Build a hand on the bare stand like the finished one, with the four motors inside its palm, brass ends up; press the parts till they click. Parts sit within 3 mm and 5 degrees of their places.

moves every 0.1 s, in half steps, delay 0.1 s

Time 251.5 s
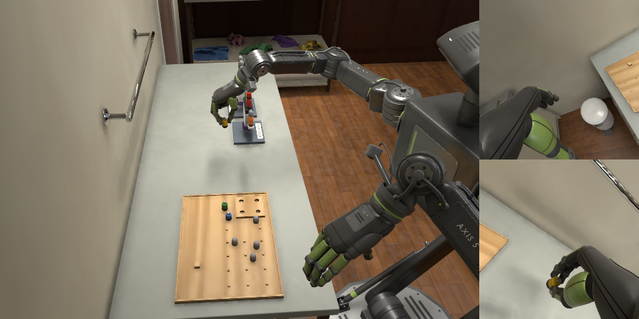C537 R493688547500600500400500505009t515534625i525560626m507557625r490543556l478542551e584655577 L548656371501600500596500527096t515512623i521394624m504394625r487393622l472396602e617644328

R540454593
R541456595
R541460595
R543466596e542500512
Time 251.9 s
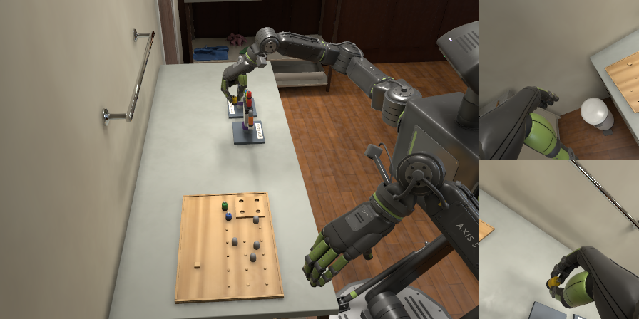C537 R501678568500600500400500505009t515534625i525560626m507557625r490543556l478542551e595653582 L548656371501600500596499527096t515512623i521394624m504394625r487393622l472396602e617644328

R544470598500500502500e538504511
R541484595e535506508
R539506589
R529524567t504517494i497487495
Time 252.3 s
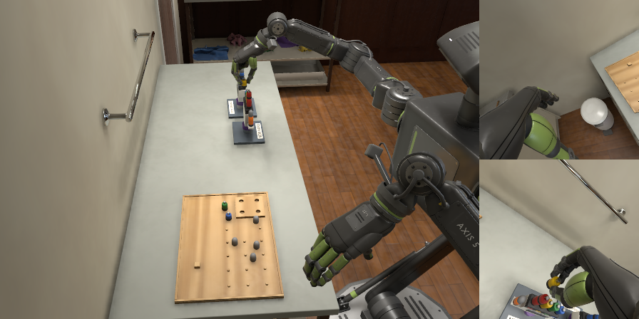C537 R510675591499600500400499504009t515534625i525560626m507557625r490543556l478542551e605653584 L548656372500600500596500527096t515512623i521394624m504394625r487393622l472396602e617644328

R517538535t504516495i497488495
R506532509
R502516500
hold
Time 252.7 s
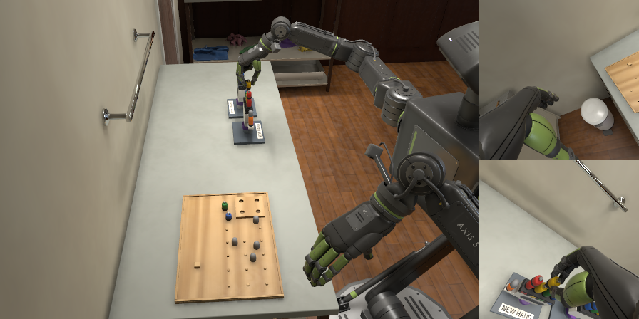C537 R512681596499600500400499504009t515534625i525559626m507557625r490543556l478542551e608653585 L548656372500600500596500527096t515512623i521394624m504394625r487393622l472396602e617645328

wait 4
R501496496
hold
hold
hold
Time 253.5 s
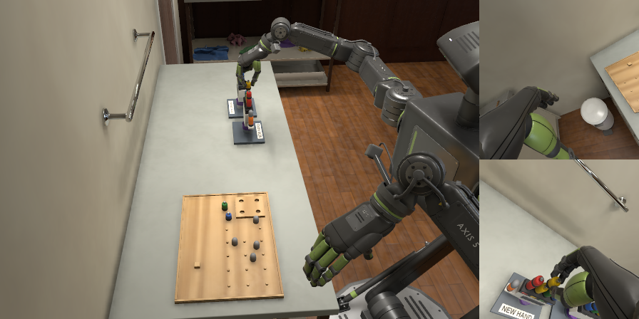C537 R512681596499600500400499505009t515534625i525559626m507557625r490543556l478542551e609653585 L548656371500600500596500527096t515512623i521394624m504394625r487393622l472396602e617645328

R501504498
R502510500
R502510500
R502506500
R501506498
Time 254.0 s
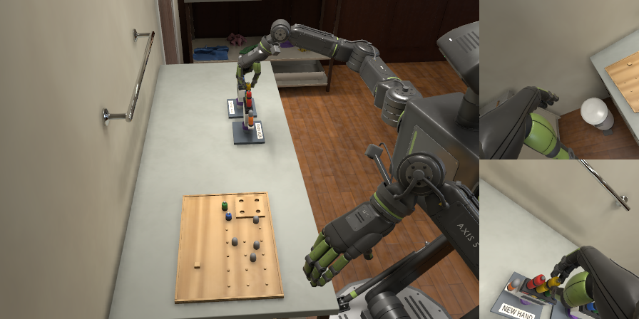C537 R512683596499600500400499505009t515534625i525559626m507557625r490543556l478542551e609653585 L548656372500600500596500527096t515512623i521394624m504394625r487393622l472396602e617645328

R501508498
R502508500
R502508500
hold
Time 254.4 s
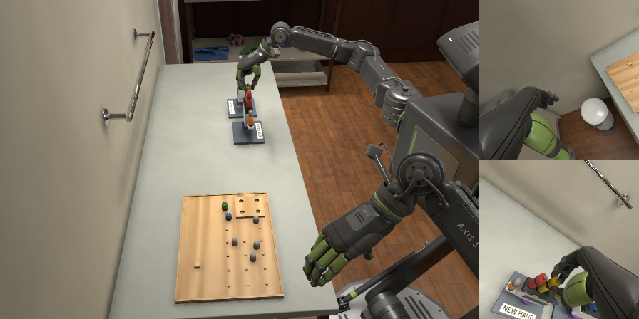C537 R512685596499600500400499505009t515534625i525559626m507557625r490543556l478542551e610653585 L548656371500600500596500527096t515512623i521394624m504394625r487393622l472396602e617645328

R501500498
Rt505517494i497487495
Rt505518494i497486495
Rt505523492i496484494m499492496
R502506500t506527489i496482493m499490495
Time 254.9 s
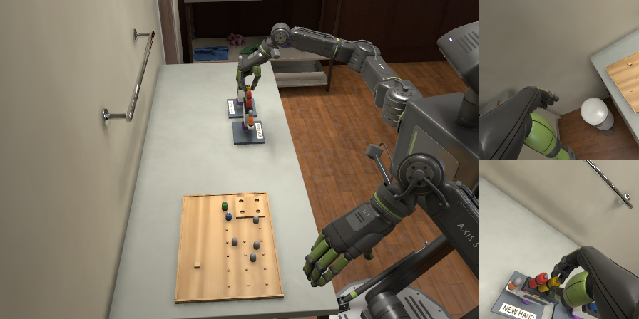C537 R512686596499600500400499505009t515534625i525559626m507557625r490543556l478542551e610653585 L548656371500600500596500527096t515512623i521394624m504394625r487393622l472396602e617645328

R502512500
R502518501i496481492
R503524503500500498500
R503530503
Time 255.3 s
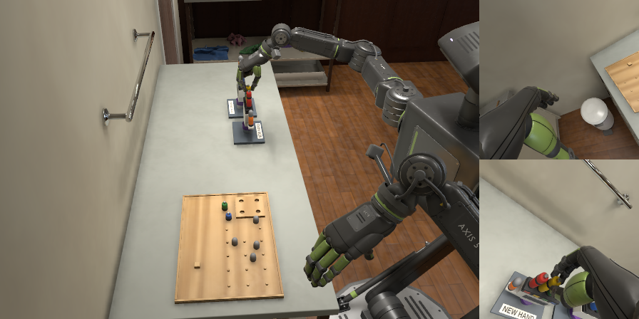C537 R512686596498600500400498505008t515535624i524560626m506556624r490543556l478542551e610653585 L548656371500600500596500527096t515512623i521394624m504394625r487393622l472396602e617644328

R503534503t503528488i498484494m499490495
R503534503
hold
R499524502
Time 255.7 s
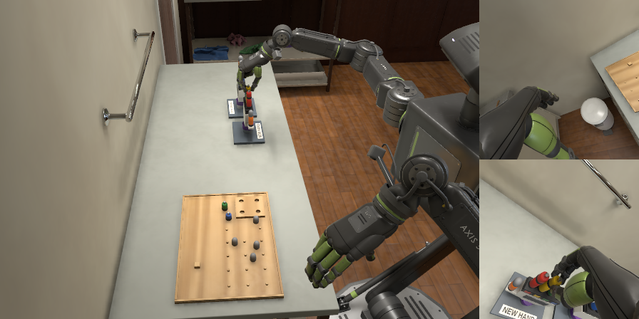C537 R513687596496600500400496505007t515536624i524561626m505556624r490543556l478542551e611653585 L549656371500600500596500527096t515512623i521394624m504394625r487393622l472396602e617644328

R499514502
R498508500
R498502499
R498502499
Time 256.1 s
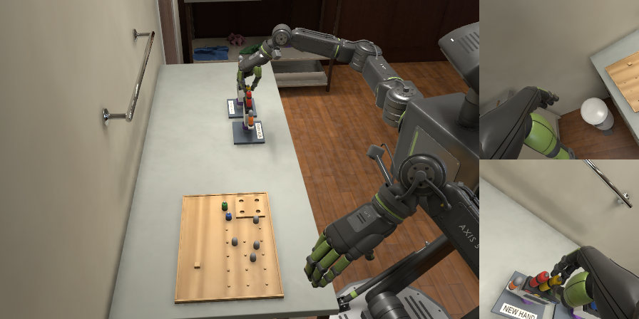C537 R513687596498600500400498505007t514537624i525561626m505556624r490543556l478542551e611653585 L548656371500600500596500527096t515512623i521394624m504394625r487393622l472396602e617645328

R498502499
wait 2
R498498499
R498494499
R498492499
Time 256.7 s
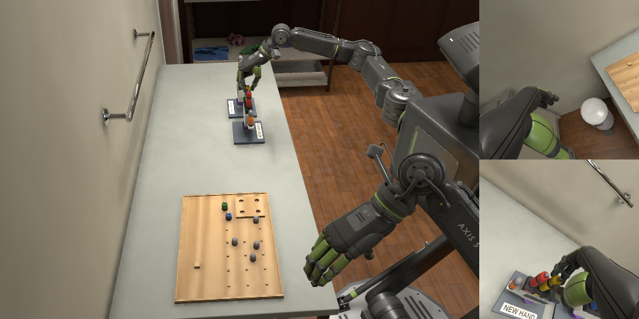C537 R513687596499600500400499505007t514536624i525561626m505556624r490543556l478542551e610653585 L548656371500600500596500527096t515512623i521394624m504394625r487393622l472396602e617644328

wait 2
Rt502514496i498492498m500496498
Rt499500500i500499500m500501500
Rt500498500i500502500m500502500
Rt500497500i500504500m500504500
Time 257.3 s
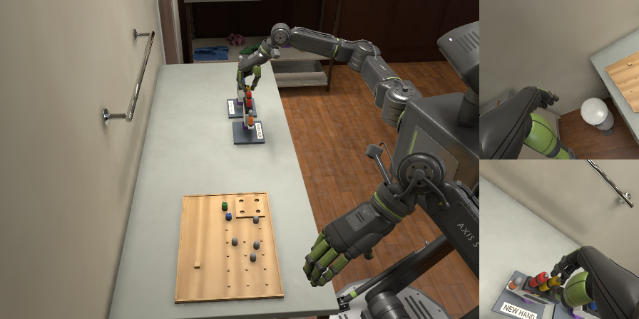C537 R513686596499600500400499505009t514534625i525561626m505556624r490543556l478542551e610653585 L548656372500600500596500527096t515512623i521394624m504394625r487393622l472396602e617644328

Rt500491499i500510499m500511500r500499502l500499501
Rt501490499i499508499m501512500r500497503l500500503
R501498498t501492500i499504500m501509501r500498506l500499503
Rt501497500i499500500r500499504l501498506
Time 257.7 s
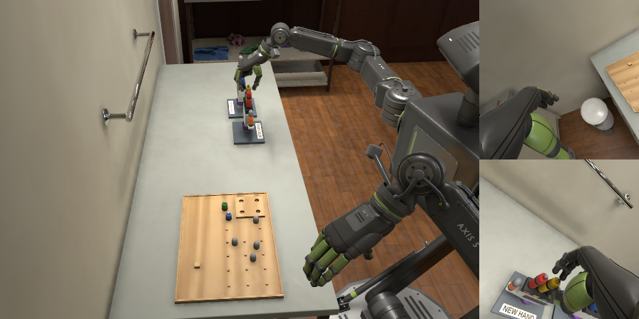C537 R512686596499600500400499505028t515525624i525570625m505567624r490541558l478541553e610653585 L548656371500600500596500527096t515512623i521394624m504394625r487393622l472396602e617645328

Rr500500503
Rt500501500m501500500r500500502
Rr500500502l500500502
Rr500500502l500500502
Rr500500502
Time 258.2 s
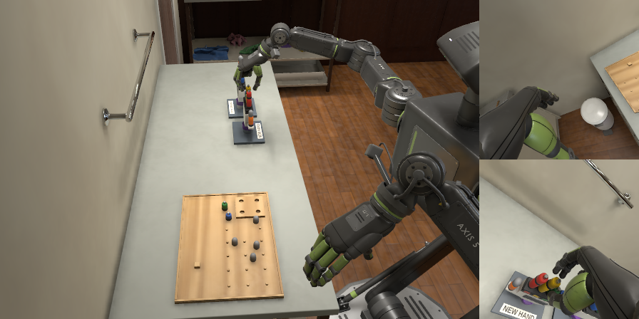C537 R512686596499600500400499505030t515524624i524569626m506569625r490540563l479539558e610653585 L548656371500600500596500527096t515512623i521394624m504394625r487393622l472396602e617645328

R501488498r500500502
R501474496r500500502
R496468476
R491470447
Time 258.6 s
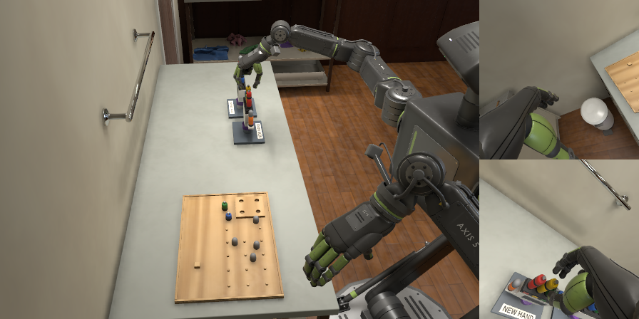C537 R512683595499600500400499505030t515524624i524569626m507569625r490540566l478539560e609653585 L548656372500600500596500527096t515512623i521394624m504394625r487393622l472396602e617645328

R485480417i500501500m500501500
R480492398
R480504390
R480512390
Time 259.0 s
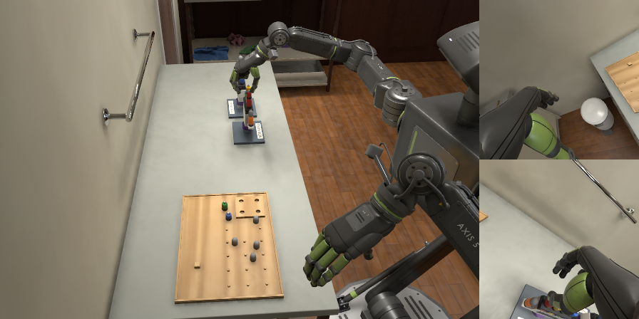C537 R509680577499600500400499505031t515524624i524570626m507570625r490540566l479539560e606653584 L548656371500600500596500527096t515512623i521394624m504394625r487393622l472396602e617645328

R478516390
R478520390
R480524390500500498500
R481526391
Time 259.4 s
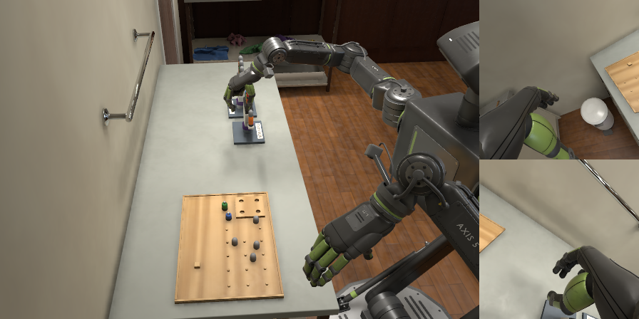C537 R504685554499600500400499505031t515524624i524570626m507570625r490540566l479539560e598653583 L548656372500600500596500527096t515512623i521394624m504394625r487393622l472396602e617644328

R479528394
R479530394e431508474
R481532393e430504468 Le502500500
R481534395502500500500
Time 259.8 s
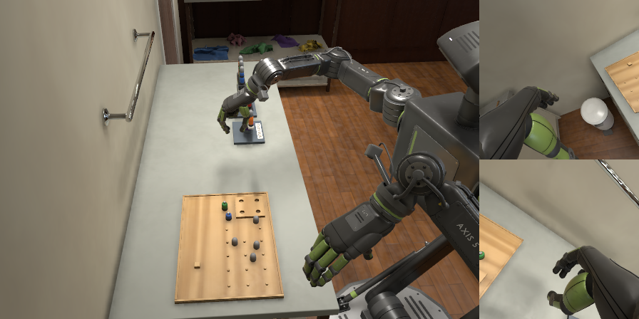C537 R499691531500600500400500505031t515524624i524570626m507570625r490540566l479539560e585655578 L548656371501600500596500527096t515512623i521394624m504394625r487393622l472396602e617644328

R480538398
R482544399
R483550403
R482554406
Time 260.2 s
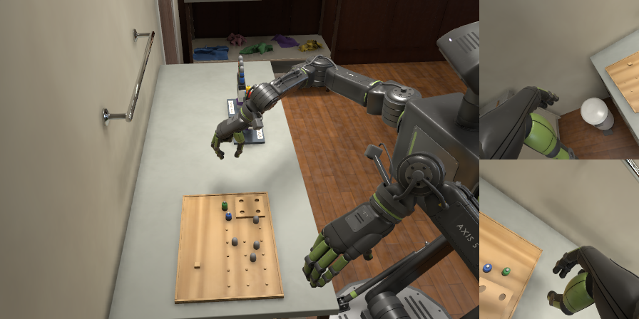C537 R495701509501600501400501505031t515524624i524570626m507570625r490540566l479539560e569657569 L548656371501600500596499527096t515512623i521394624m504394625r487393622l472396602e617644328

R485562415
R487570427
R491570449
R497560474e483520475
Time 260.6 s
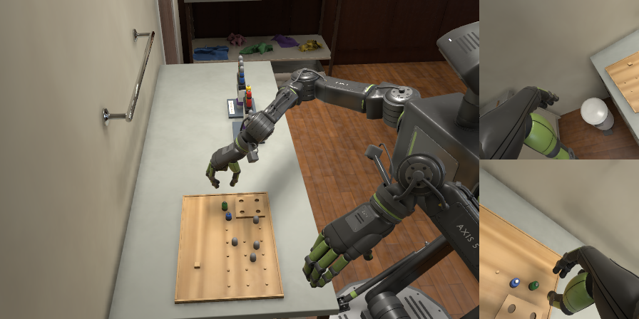C537 R492715491501600501400501505031t515524624i524570626m507570625r490540566l479539560e558663557 L548656371501600500596500527096t515512623i521394624m504394625r487393622l472396602e617644328

R500538492
R502514500
R502502501
hold
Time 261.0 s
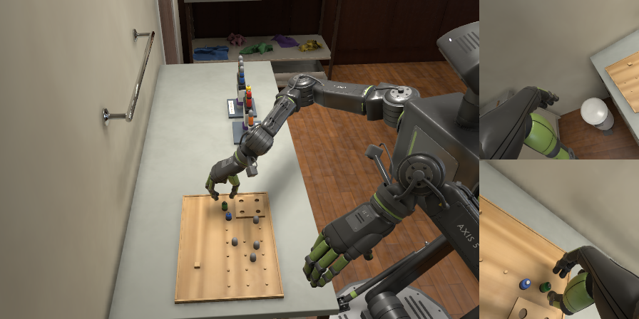C537 R491723489500600501400500505031t515524624i524570626m507570625r490540566l479539560e556666554 L548656371500600500596500527096t515512623i521394624m504394625r487393622l472396602e617644328

hold
hold
hold
R503498503
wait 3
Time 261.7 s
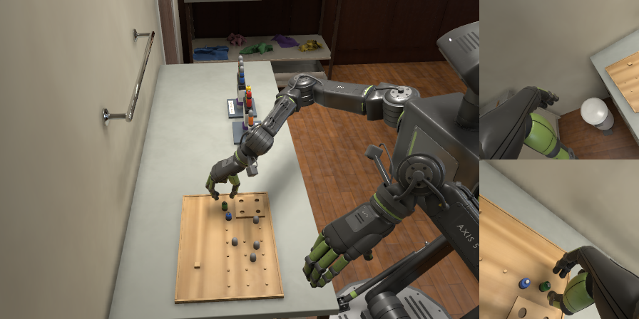C537 R492723490500600501400500505031t515524624i524570626m507570625r490540566l479539560e556666554 L548656371501600500596499527096t515512623i521394624m504394625r487393622l472396602e617644328

R500508500
R500520500
R502530500
R502530500
